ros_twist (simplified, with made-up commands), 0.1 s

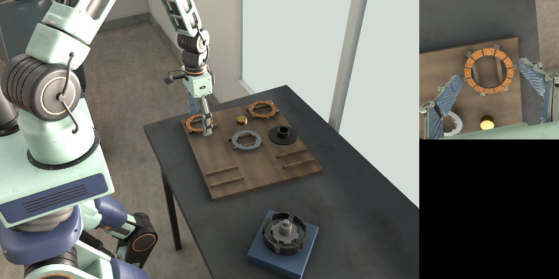R 418 229 35, 0 -1 -100, 2 100 -1, 111. Base. Camera 94 -702 800, 27 71 -65, 92 -39 -5

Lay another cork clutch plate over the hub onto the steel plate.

twist: {linear: {x: 0.000, y: 0.000, z: 0.000}, angular: {x: 0.00, y: 0.00, z: 0.00}}
gripper: {position: 0.100}
cmd_vel: {linear: {x: 0.000, y: 0.000}, angular: {z: 0.00}}
